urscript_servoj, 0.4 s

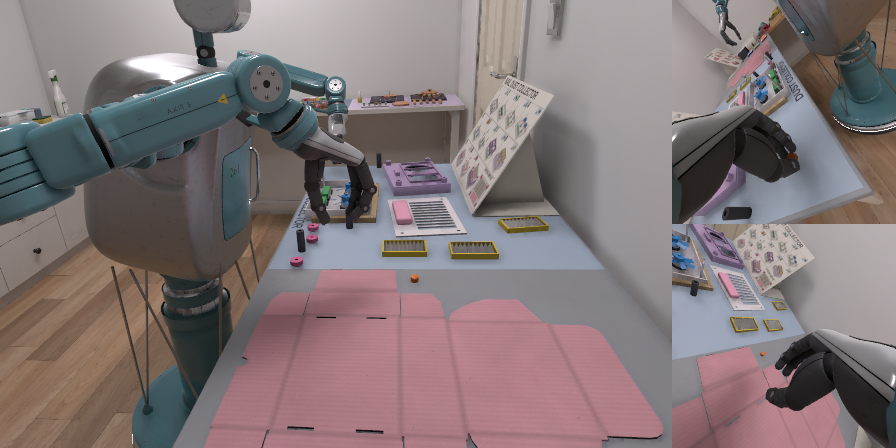R joints 95 95 -63 131 97 -65 8, 428 -334 167, 0 0 -100, 86 50 0, 30, tips 15 24 124, 24 69 125, 6 69 125. L joints 77 108 -79 113 131 -66 -88, 330 434 41, 0 0 -100, -19 98 0, 8, tips 15 -31 124, 24 -56 125, 6 -54 125. Torso joints 169. Base. Camera 513 -971 418, -13 91 -39, 99 11 -6
servoj([1.6626, 1.6633, -1.1038, 2.2902, 1.7002, -1.1377, 0.1368]) # right
rq_move(176) # right
set_thumb([0.015, 0.024, 0.124]) # right
set_index([0.024, 0.069, 0.125]) # right
set_middle([0.006, 0.069, 0.125]) # right
servoj([1.3364, 1.8809, -1.3703, 1.9648, 2.2881, -1.1537, -1.5416]) # left
rq_move(233) # left
set_thumb([0.015, -0.031, 0.124]) # left
set_index([0.024, -0.056, 0.125]) # left
set_middle([0.006, -0.054, 0.125]) # left
set_torso([0.169])
set_base([0.000, 0.000, 0.0000])

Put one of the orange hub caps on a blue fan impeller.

servoj([1.3382, 1.7839, -1.2217, 2.1502, 2.2035, -1.1264, -1.2622]) # left
rq_move(255) # left
set_thumb([0.015, -0.038, 0.123]) # left
set_index([0.023, -0.051, 0.125]) # left
set_middle([0.006, -0.053, 0.123]) # left
set_base([0.000, 0.000, -0.0001])
